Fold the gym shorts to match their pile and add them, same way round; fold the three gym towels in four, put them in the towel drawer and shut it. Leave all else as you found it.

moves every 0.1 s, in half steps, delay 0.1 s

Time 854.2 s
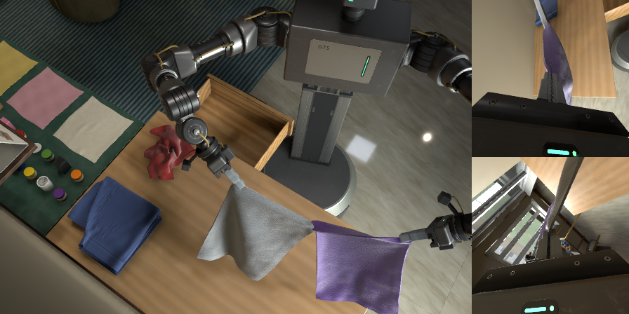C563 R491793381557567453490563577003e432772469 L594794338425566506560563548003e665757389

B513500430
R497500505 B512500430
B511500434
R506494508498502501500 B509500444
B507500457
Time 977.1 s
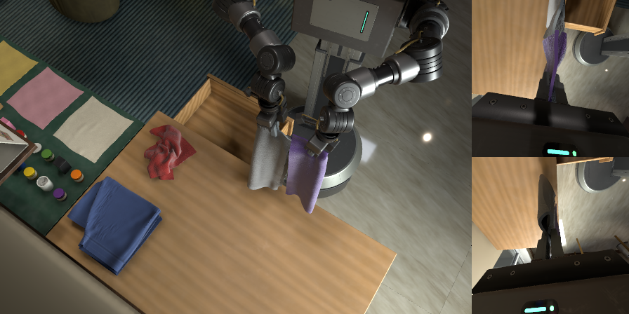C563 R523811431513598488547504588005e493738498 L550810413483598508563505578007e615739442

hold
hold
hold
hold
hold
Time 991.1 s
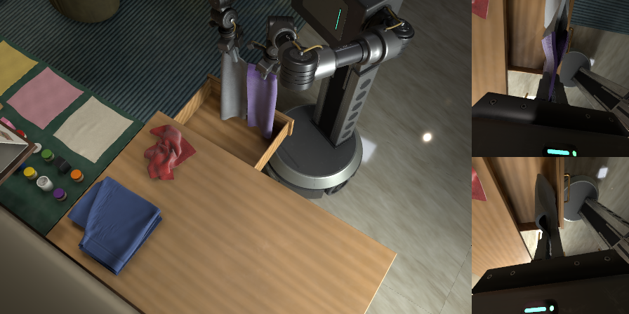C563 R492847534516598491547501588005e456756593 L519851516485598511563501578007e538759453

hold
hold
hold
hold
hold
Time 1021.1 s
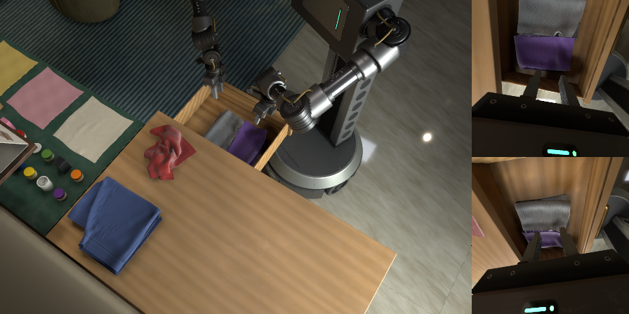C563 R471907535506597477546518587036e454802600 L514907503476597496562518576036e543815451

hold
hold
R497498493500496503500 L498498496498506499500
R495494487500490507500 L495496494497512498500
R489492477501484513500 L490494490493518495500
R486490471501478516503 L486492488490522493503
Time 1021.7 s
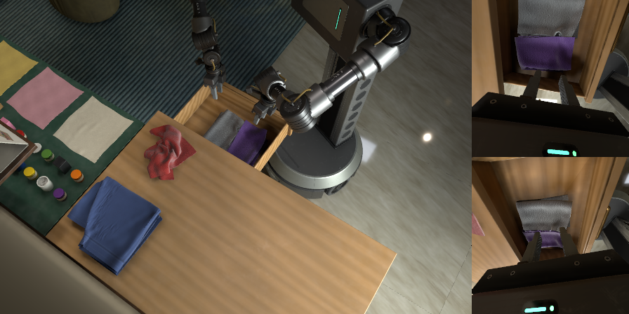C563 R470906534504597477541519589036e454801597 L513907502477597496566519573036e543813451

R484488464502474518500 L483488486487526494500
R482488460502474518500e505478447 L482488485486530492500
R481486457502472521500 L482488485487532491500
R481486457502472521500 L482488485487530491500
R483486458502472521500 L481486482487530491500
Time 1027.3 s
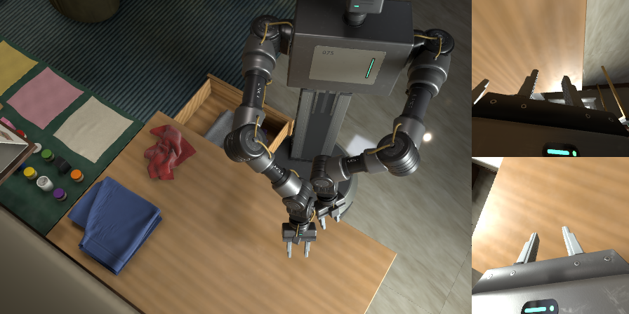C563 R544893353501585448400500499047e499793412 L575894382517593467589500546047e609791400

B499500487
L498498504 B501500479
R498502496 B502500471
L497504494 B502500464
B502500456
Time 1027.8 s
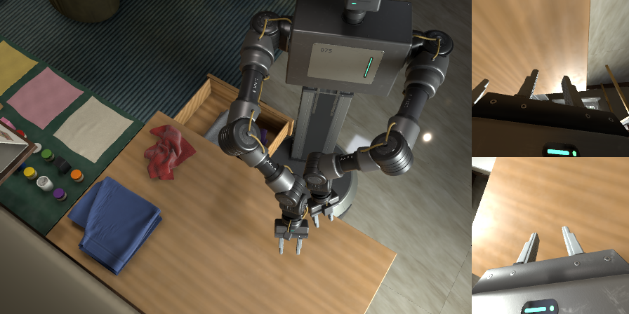C563 R532892357496585447400500507047e491793419 L565893384515593466592500540047e599791398

B503500449
B503500443
R499500502 L498500501500502500500 B503500437
R497502499 B503500432
B504500428
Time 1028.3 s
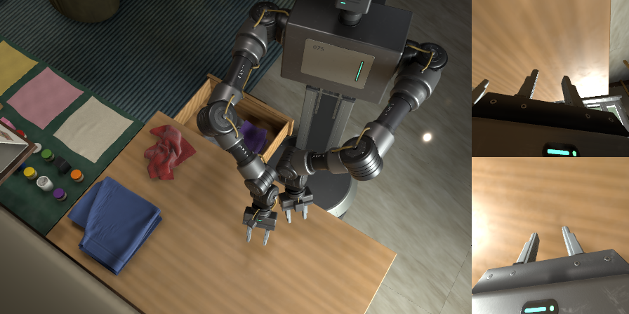C563 R501892370485585449404500527047e472793440 L538893390507593463598500519047e573791397

R499498503 L499498503 B504500423
B504500421
R499498503 B504500418
B504500416
B504500415
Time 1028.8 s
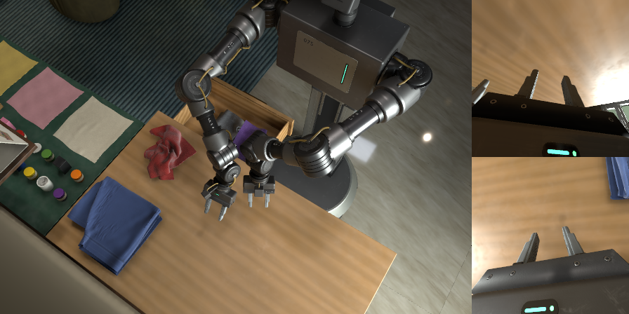C563 R458892402470585456418500557047e455793475 L500893409495593463599500487047e538791403

B504500415
B505500416
B505500416
B504500420
B504500423
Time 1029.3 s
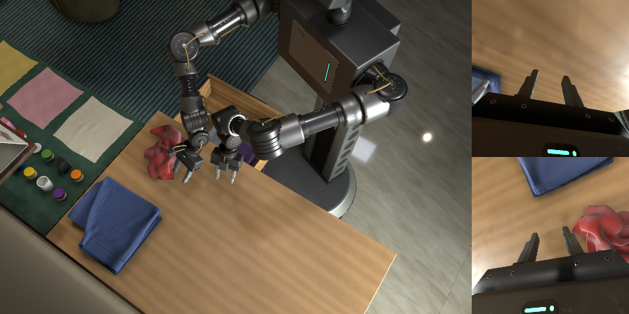C563 R432892440459585466437500577047e449793514 L474893434485593466591500460047e506791420

B504500426
B504500431
B503500437
L501500498 B503500443
B503500449
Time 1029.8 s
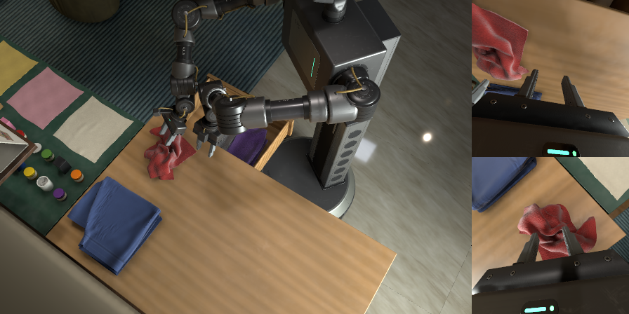C563 R417892483451585479460500592047e453793546 L456893466476593471577500436047e485791441

R501498496 B502500455
R501500496 B502500462
L502500499 B502500470
B501500478
L501500496 B501500486
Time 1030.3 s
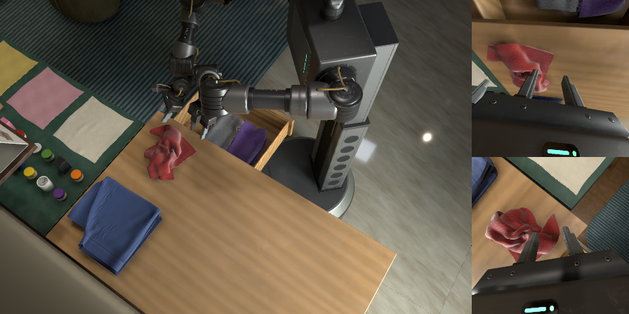C563 R414892503449585485472500596047e458793562 L451893481473593474568500427047e476791453

R501498496
hold
hold
L500500498500498500500
hold
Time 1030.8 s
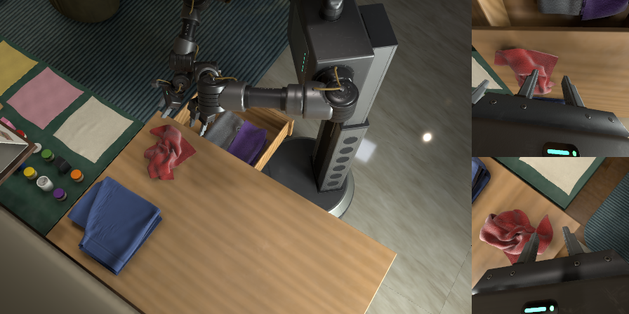C563 R414892505449585486474500597047e458793563 L450893483472593475567500426047e476791454

hold
hold
Le500490510
Le501478518
Le501474518
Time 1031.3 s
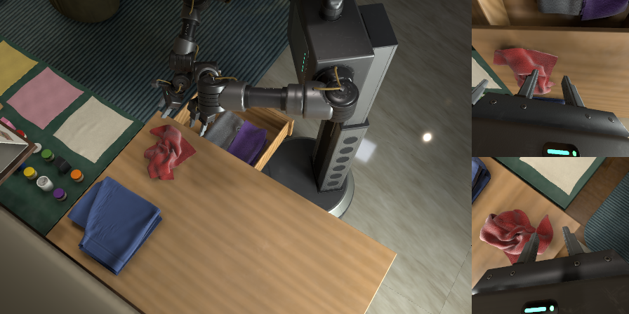C563 R414892505449585486474500597047e458793563 L450894482473593474568500426047e476789456

R500500502500500498500 L496502499502500498500
R496502501501500496500 L493508495503500496500
R492502499501500494500 L487516490505502495500
R492506497503500492500 L484524489507502493500e498528465
R488508498504500490500 L482528487510502491500e499536457
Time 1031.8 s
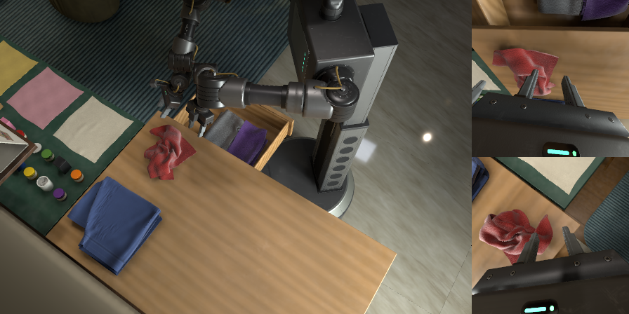C563 R413892505452586487474500597047e458793562 L448896481475594477567500426047e475790453

R486510498504500488500 L482530487510502489500e501542458
R484510499504500487500 L484534487510502489500e502544464
R486514498504500487500 L485536491510502489500e506546466
R484512497502502488500 L485534491512502490500
R485512495502502488500 L487534492512502490500
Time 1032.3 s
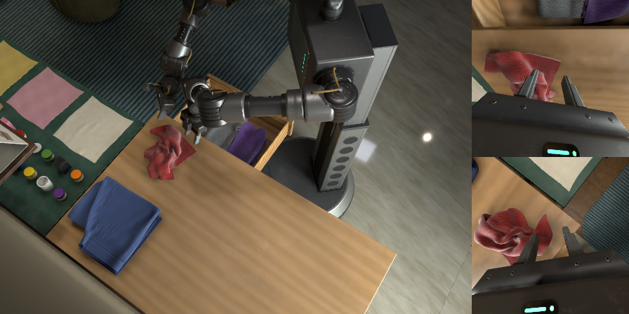C563 R409895505461592490474500597047e459795556 L444904479484598486566500425047e476801444

R487514496504500488500 L491536492508502491500
R485514493504500490500 L493536495505500495500
R483518493501500492500e512534463 L493538495
R483520491501500492500e517540456 L493538495
R483522493503500492500 L494538497e513540508
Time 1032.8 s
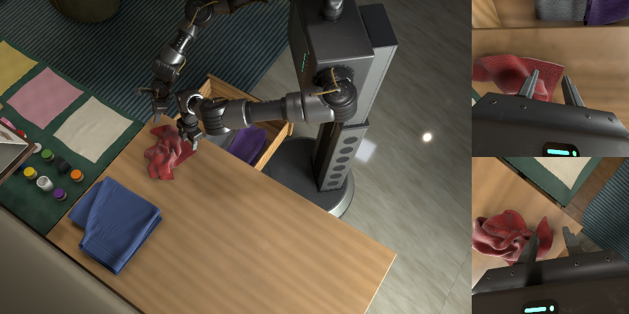C563 R405899503470595492475500597047e463802546 L442914477489599491566500424047e478808445

R483520491503500494500 L496534497e513540506
R487518492 L499528496500500500500
R489512492 L498518498
R492506497 L500510500
hold
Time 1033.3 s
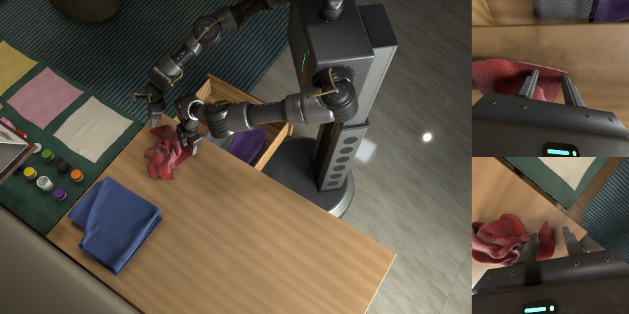C563 R401904501474596493474500597047e469810533 L441921476489599491565500424047e480815447

hold
R498502500
hold
hold
hold
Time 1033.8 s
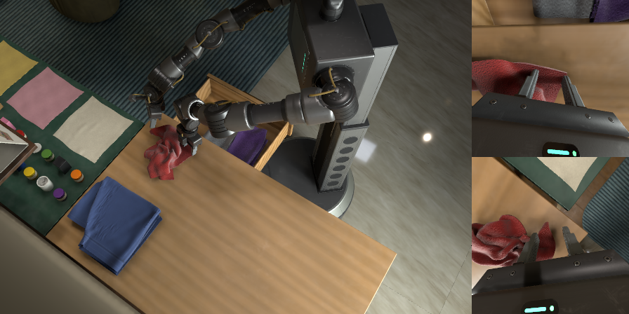C563 R401904501473596493474500597047e470811533 L441921476489599491565500424047e480815447

hold
hold
R498502502
hold
hold
hold
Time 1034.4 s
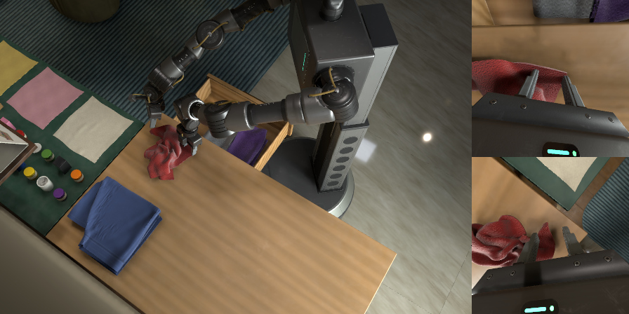C563 R401904501473596493475500597047e470811533 L441921476489599491565500424047e480815447

L500504502500500500496
L498504502500500500490
L497504504
L497504504498500500495
L497504504
L497504504500500500495
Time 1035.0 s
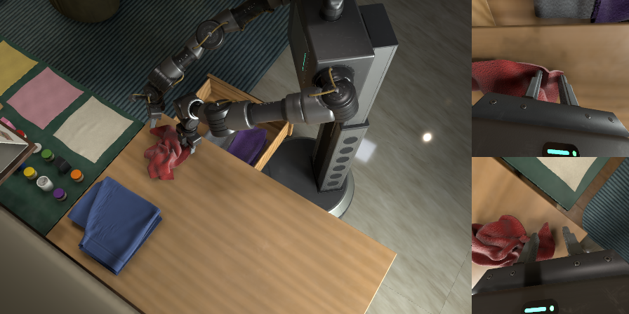C563 R401904501473596493474500597047e470811533 L440921477489599491565500424033e481815448

L497504504
L497504504500500500495
L497504504
L497504504500500500495
L497504504
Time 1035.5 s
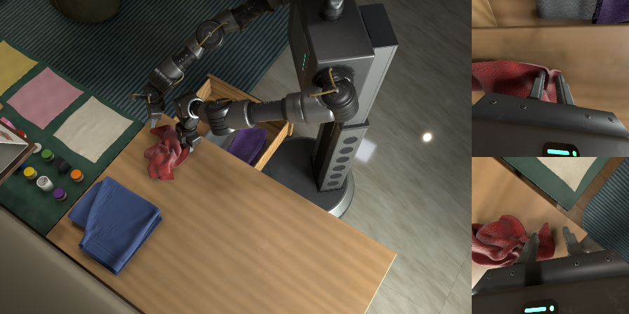C563 R401904501473596493474500597047e470811533 L439921478489599491565500424018e481815449

L497504504500500500495
L497504506
L497504504500500500496
L497506506
L497504504
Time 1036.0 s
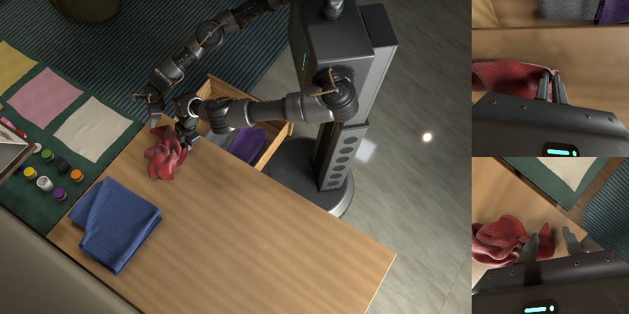C563 R401904501473596493474500597047e470811533 L438921479489599491565500424009e481815451

L497504504500500500495
hold
hold
hold
hold
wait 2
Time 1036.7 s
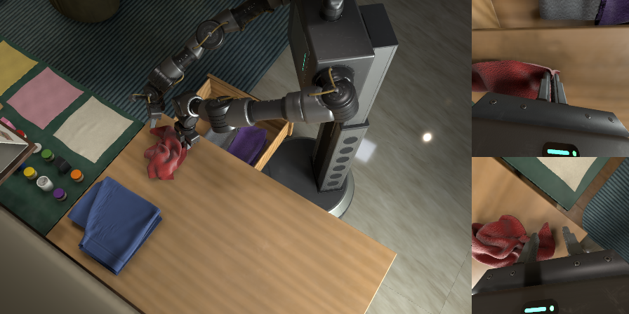C563 R401904501473596493474500597047e470811533 L438921479489599491565500424005e481815452

R502504498500502502500 L500504498502500502500
R503506496499504504500 L500502498505502505500
R503508496499504508500 L500500498511502508500
R505510495496506510500 L502498498514502511500
R505514493496508512500 L502494498516502513500
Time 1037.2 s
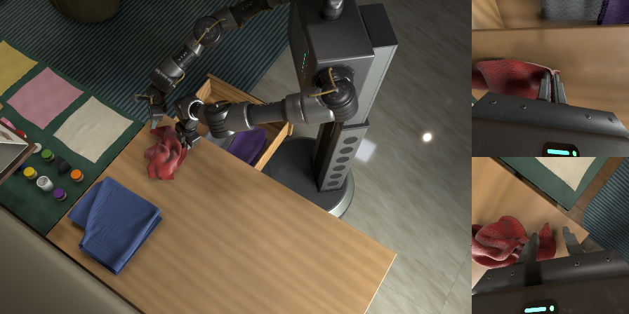C563 R402906500468595493478500597047e467810538 L438921479484599497564508424004e480814443

R505518493496508512500 L502492498518504515500
R505522495498508514500 L502492498517504517500
R503522496498508514500 L502494498518502515500
R501526494498508512500 L502496498520502515500
R499528496498510512500 L502496500520504515500
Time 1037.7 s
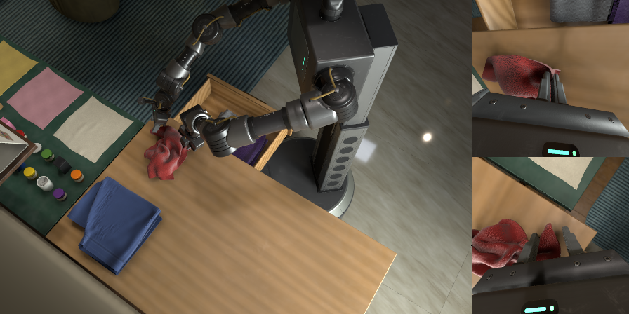C563 R402911499457590494485500599047e468814541 L439919478471595513560528425004e481814426

R497532493498510512500 L502496498518504515500
R495532493498510512500 L502496498518504515500
R495530493 L500496500514502512500
R497526495499502504500 L500498500511502510500
R496520497
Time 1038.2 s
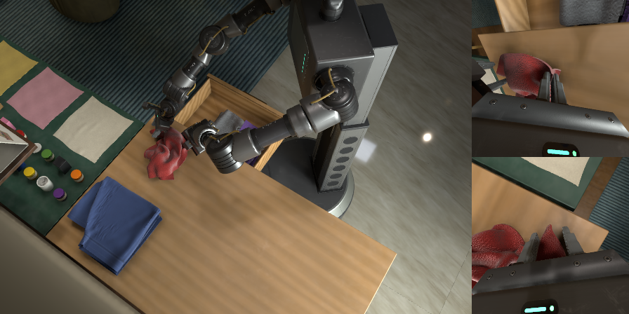C563 R401919497451587495491500600047e475823534 L439918478461588526554544428004e485816415

R498514500 L500502500504502503500
R500510502 L500500502
hold
hold
hold
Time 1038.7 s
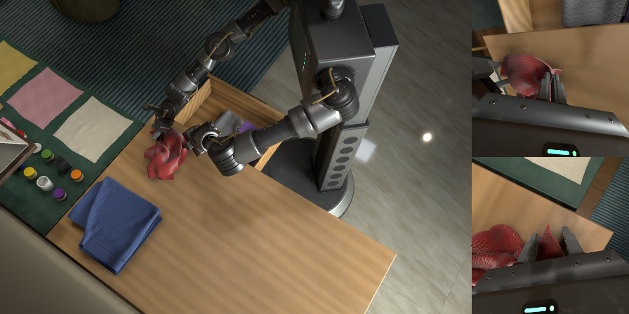C563 R401920497450586495491501600047e477825531 L439918478460588527553546428004e485817414

hold
hold
L496502499
L496504501
hold
hold
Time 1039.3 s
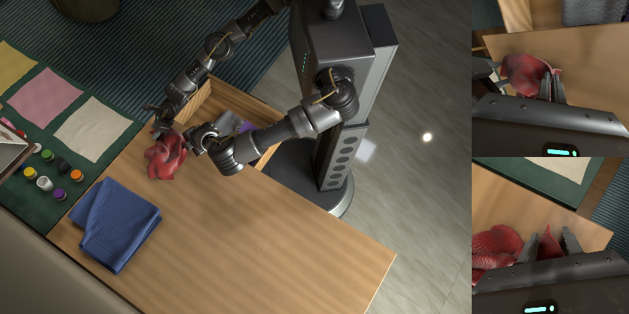C563 R401920497450586495491501600047e477825531 L439918479460588527553546428004e485817414

hold
R502508502502502498493
hold
hold
L498500500
R503508507502500500493
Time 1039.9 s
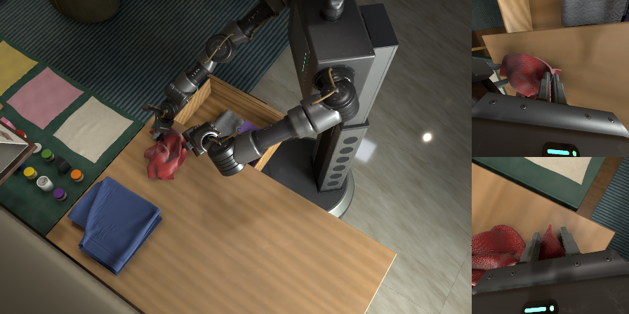C563 R401920497450586495492501600040e478826530 L439918478460588527553546429004e485817414

hold
hold
R503508507
R503508507502500498492
hold
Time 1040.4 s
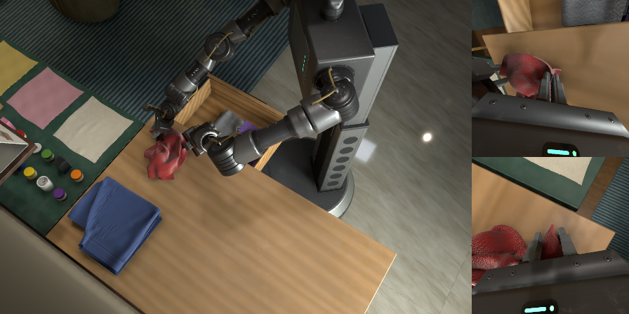C563 R401920496449586495492501600027e477826531 L439918478460588527553546428004e485817414

hold
hold
R503508509502500498494
hold
hold
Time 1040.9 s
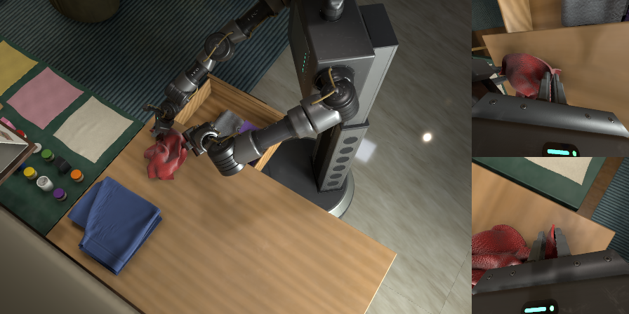C563 R401920496449586495491501600020e477825531 L439918478460588527553546428004e485817414

hold
R503508507502500498493
hold
hold
hold
R503508507502500498494
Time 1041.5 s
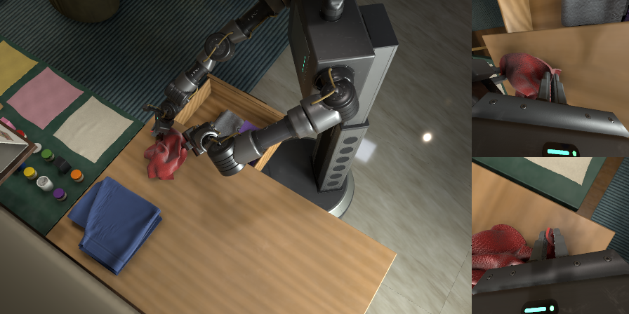C563 R401920496449586495491501600015e477825531 L439918478460588527553546428004e485817414

hold
R503510507
hold
R503510507500500498494
hold
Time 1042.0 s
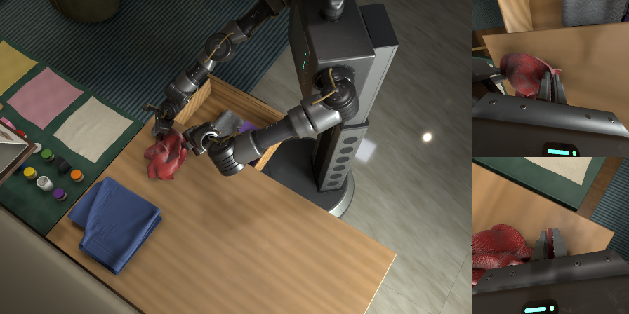C563 R401920496449586495491501600009e477825531 L439918478460588527553546428004e485817414

R503510509502502498495
R503510509502502498495
R503510507
hold
hold
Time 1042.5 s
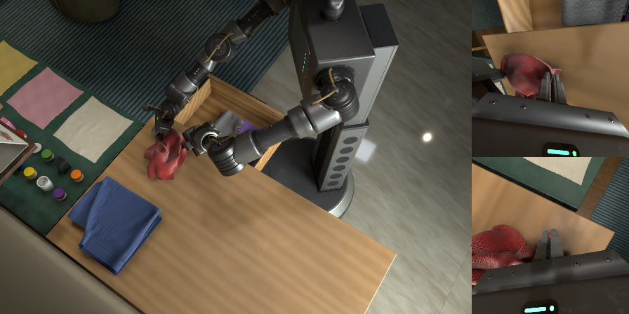C563 R401920496449586495492501600004e478826530 L439918478460588527553546428004e485817414

R503502509497502495490 L498492500500500502500
R505488509493506495500 L498482500497502504500
R507468507485512493500e447462576 L498470500495504503500
R507450505481516493500 L500458500493504505500
R507438505475518492500 L502448498493504505500
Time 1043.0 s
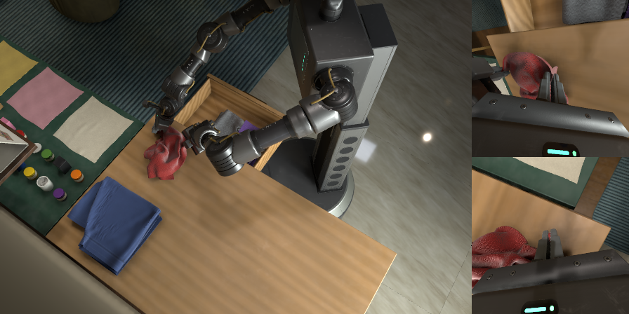C563 R402913498453588491501511599003e469819543 L439911478458587525550545426004e484813413

R510432504473518491500 L505446497491506505500
R509434506473520491500 L503444496491508507500
R507438505475522492500 L500446498493508507500
R507440507475524490500 L501446496493508505500
R509442508475524490500 L499446494493508505500
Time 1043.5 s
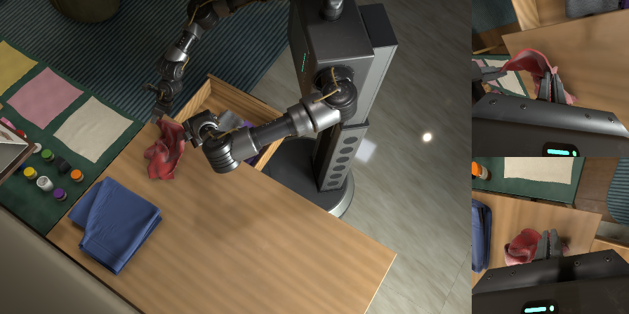C563 R404896499456587479522533592003e462810562 L439897477455587522542542420004e482802410

R511444510475524490500 L500444490495510505500
R511448510478522488500 L500446490495510505500
R509446510478522488500 L498446488495510505500e498452488
R509446510477524490500 L496446487493508505500
R509446510477524490500 L496446485493508505500
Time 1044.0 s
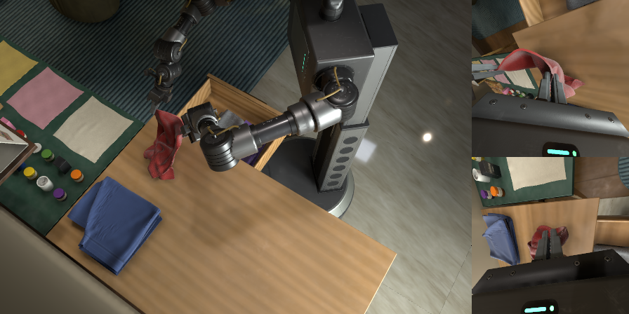C563 R407882502458586470543547577003e461806576 L439883474453586521534539415004e481791406

R509444510475524490500 L496442487495510505500
R510444512478524488500 L498440488495510505500
R513442510478524488500 L498442488495510505500
R513440510479522490500e500478535 L498440488495510505500
R512440512483522491500 L498438489495510505500
